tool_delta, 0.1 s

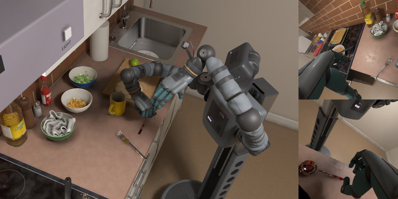R 103 1029 1007, 0 100 0, 85 0 -52, 15, tips 17 26 106, 17 68 108, 6 44 75, -10 40 66, -22 39 60. L 160 750 823, 0 100 0, 91 0 41, 96, tips 15 12 123, 21 -106 124, 4 -106 125, -13 -107 122, -28 -104 102. Camera 1116, 8 68 73, 99 -12 0

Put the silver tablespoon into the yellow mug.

R488504534501500484501t500500500i500500500m500500500r500500501l500500500 L500500500500500500500
